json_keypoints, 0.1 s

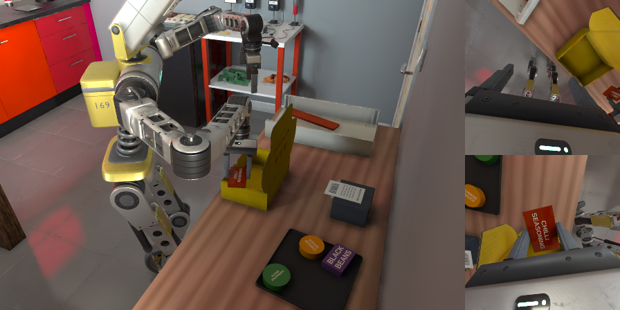R 332 -270 164, -6 -24 -97, -98 21 0, 53. L 424 88 300, 0 0 -100, 0 -100 0, 110. Base. Camera 243 -1144 841, 7 82 -57, 99 -10 -2
{"right": {"points": [338.4, -241.5, 280.8, 367.4, -278.0, 164.3, 296.1, -262.6, 164.6]}, "left": {"points": [424.1, 87.9, 420.3, 424.2, 23.0, 300.2, 424.1, 153.0, 300.4]}, "base": [0.0, 0.0, 0.000]}

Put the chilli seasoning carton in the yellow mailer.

{"right": {"points": [351.5, -193.2, 265.0, 374.9, -232.6, 148.5, 307.6, -207.2, 148.5]}, "left": {"points": [424.3, 88.2, 420.2, 424.3, 23.2, 300.2, 424.2, 153.2, 300.2]}}
